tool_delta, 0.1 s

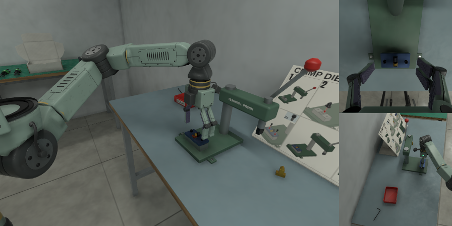R 92 329 516, 1 100 0, 51 0 -86, 100. Base. Camera 416, 0 47 88, 100 1 0

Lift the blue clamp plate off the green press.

R500500509 B500500500
